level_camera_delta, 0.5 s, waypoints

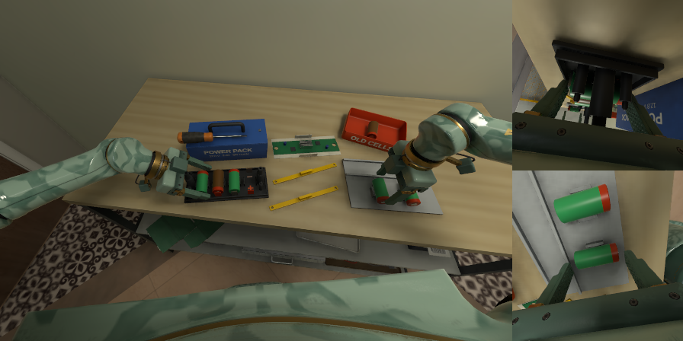R 348 467 251, 0 100 0, -9 0 -100, 79. L -144 491 279, 73 68 7, -7 -3 100, 82. Base. Camera 522, 0 84 54, 100 0 0

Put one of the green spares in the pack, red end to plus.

R500514502501500500500 L499518499497500504499 B500500500
